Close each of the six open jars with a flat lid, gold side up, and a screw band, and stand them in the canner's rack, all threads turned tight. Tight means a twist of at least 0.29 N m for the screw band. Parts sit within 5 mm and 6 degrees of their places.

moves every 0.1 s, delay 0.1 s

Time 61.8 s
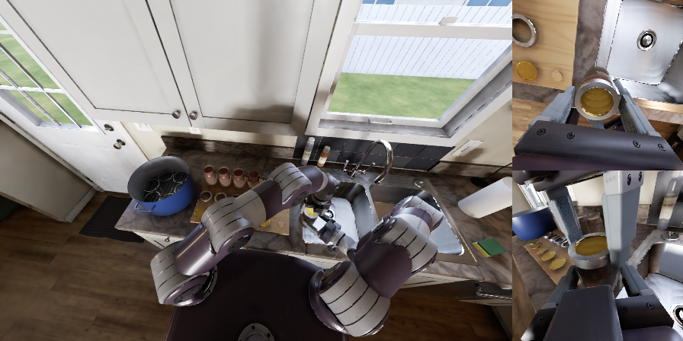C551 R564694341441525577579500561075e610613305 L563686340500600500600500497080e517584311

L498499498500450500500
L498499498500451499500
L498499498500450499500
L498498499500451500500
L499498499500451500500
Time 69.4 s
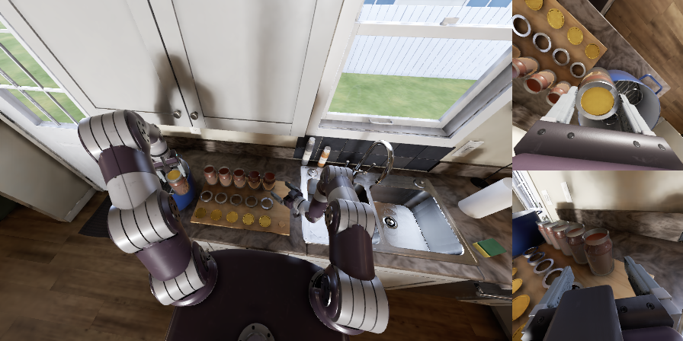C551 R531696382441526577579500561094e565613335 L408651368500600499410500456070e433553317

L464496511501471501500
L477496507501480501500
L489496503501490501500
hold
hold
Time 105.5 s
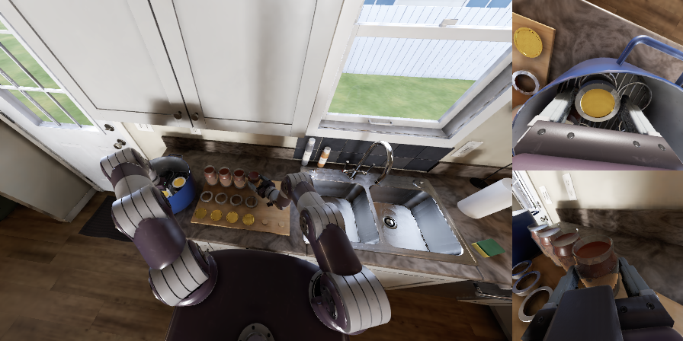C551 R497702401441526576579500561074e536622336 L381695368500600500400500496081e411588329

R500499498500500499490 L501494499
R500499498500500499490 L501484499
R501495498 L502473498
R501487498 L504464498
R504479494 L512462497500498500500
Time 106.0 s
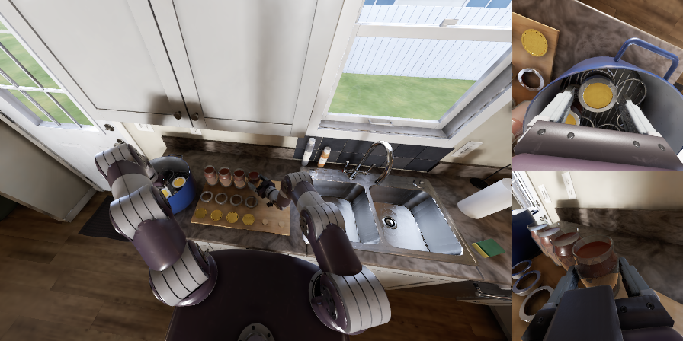C551 R497701400441527576579500561075e536621335 L382687368500600500400500496081e412583327

R509479483 L529469494500496500500
R514484470 L545481492500494499500
R517490464 L555491491500493499500
R518495462 L560497490500493499500
R518497462 L561501490500492499500
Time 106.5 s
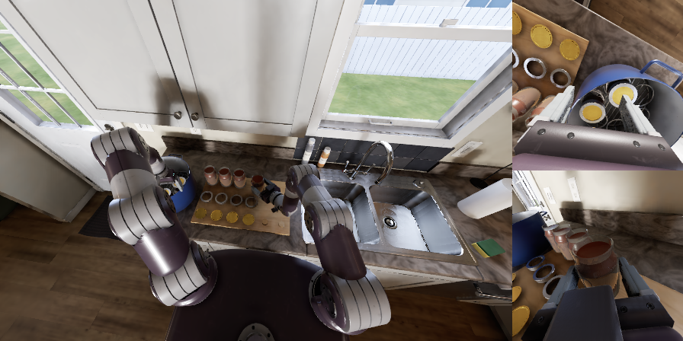C551 R503695387441528576579500561075e538612336 L402676365500600501401500486081e424568324

R518497461 L561504490500491499500
R518496460 L560508488500491499500
R518497460 L559513486500490499497
R518497460 L558517485500489499497
R518497460e523513500 L557520485500488499500
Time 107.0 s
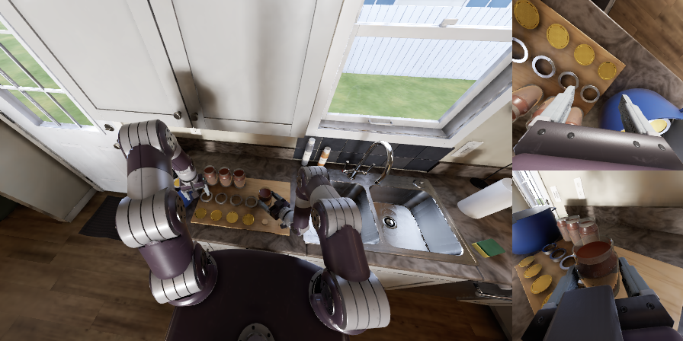C551 R513695365441527576579500561075e546612335 L434681359499600500405500469078e441562324

R518497461 L557521484500488499500
R517497464 L557521484500488499500
R513497471 L557521484500488499500
R508498480 L556523484500488499500
R504498490 L554525485500490498497
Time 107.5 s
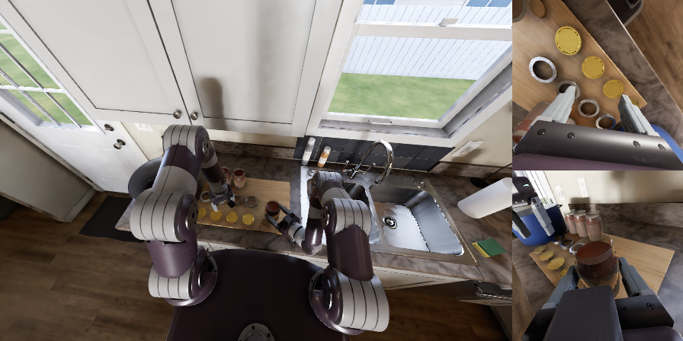C551 R521694347441527576579500561075e558618333 L464692351499600500414499449078e459567328

R501497497501500501500 L550526487501492498500
Re501500501 L544528488501495499500e538524509
L536527489500497499500
R500498499501500501500 L527522492
L516514494
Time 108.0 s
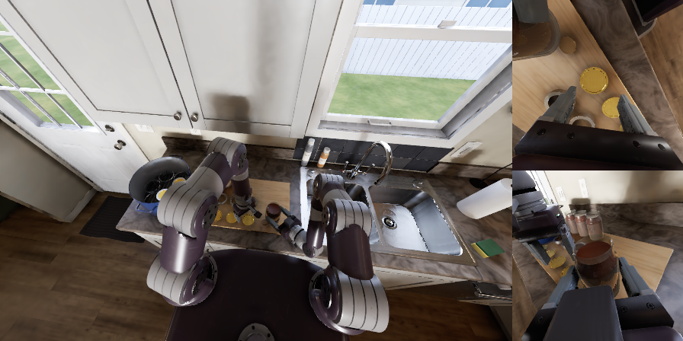C551 R521696346441527576579500561075e560620333 L487708345499600500420499439075e480581331

L507506496
hold
R499498499
hold
hold
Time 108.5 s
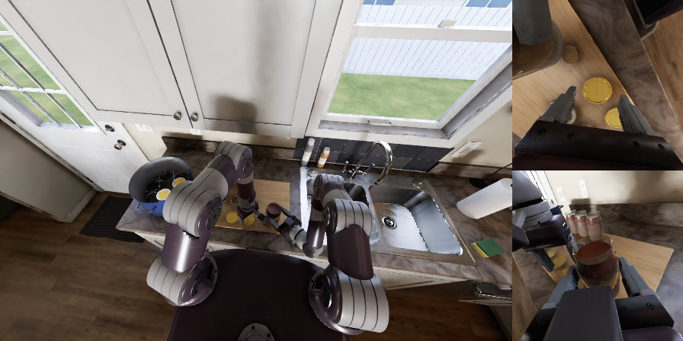C551 R521696346441526576579500561075e560621333 L490710344500600500420500439075e484584332

hold
R499497498 L499499499
hold
hold
R499498499 L499500499
hold
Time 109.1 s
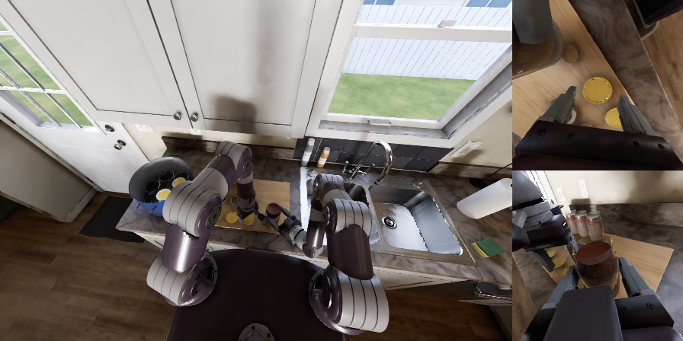C551 R521695346441526576579500561075e560621333 L489710344500600500421500439075e483584332

hold
L499504499
L499511500
L498515500
L499515499
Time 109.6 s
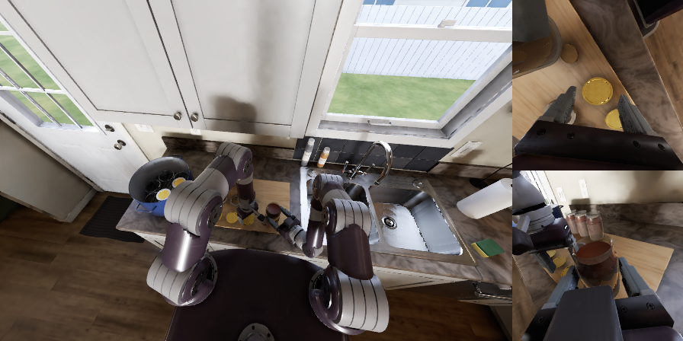C551 R521695346441526576579500561075e560621333 L489712344500600500420500439075e484587333

L499511498
L500507499501500500496
L500503499
L499501498500500500479
hold
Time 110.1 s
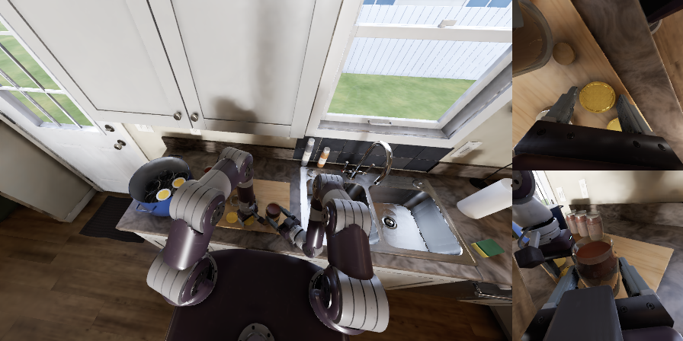C551 R521695346441526576579500561075e560621333 L489719345500600500421500439071e484592334

L499499499
L499491499
L500481499
L500469499500495500500
L500459498500489500500
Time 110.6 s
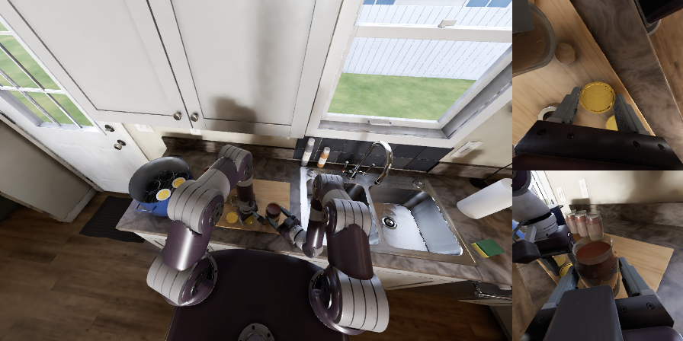C551 R521696346441526576579500561075e560621332 L489715344500600500420500439061e484589333

L499452498500485500500
L500450499500483500500
L505451499499480500500
L512455500499477500500
L526468500499476500500
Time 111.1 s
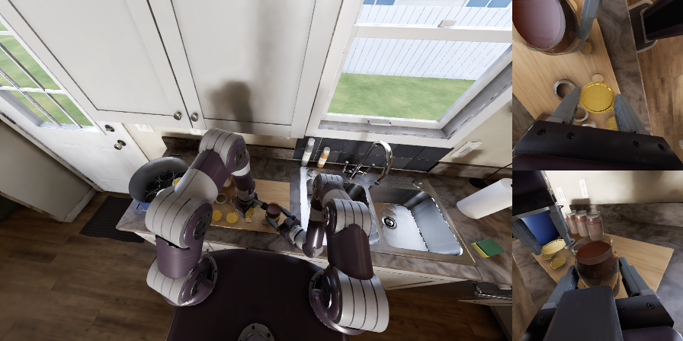C551 R521695346441526576579500561075e560621333 L490690345500600501441501419061e480566323

L538483500499476500500
L537493500500480500500
L527498500500486500500
L514499500500493499500
L504500499
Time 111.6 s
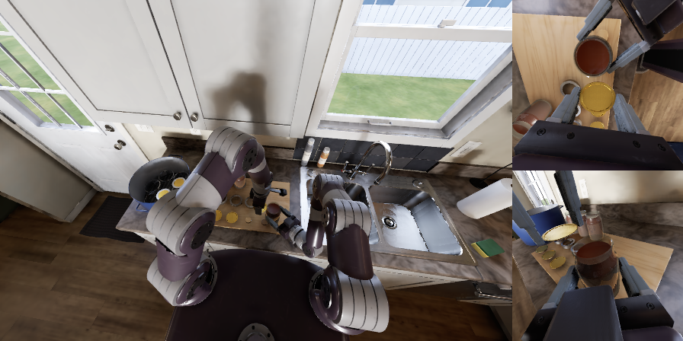C551 R521696346441526576579500561075e559621333 L506681345499600500476500403061e487562317

hold
hold
L509499499
L519499499
L525500500
